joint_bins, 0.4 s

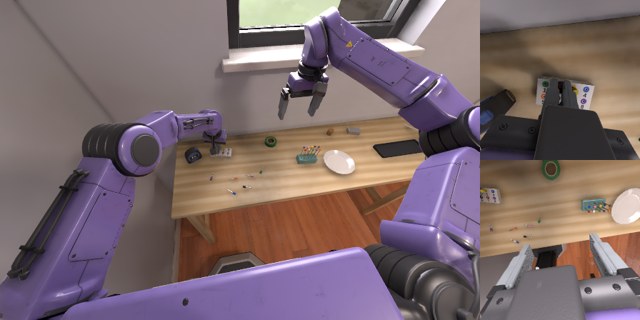R joints 113 52 86 90 57 131 172, 522 -268 1095, 0 0 -100, 0 -100 0, 94. L joints 111 -16 18 56 -6 -47 28, 646 5 840, 25 -7 -97, -29 -96 0, 9. Torso joints 720. Camera 123 -12 1427, 58 -10 -81, -17 -99 0

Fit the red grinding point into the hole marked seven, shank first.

128 128 128 128 128 128 128 255 129 128 128 128 128 127 128 15 128
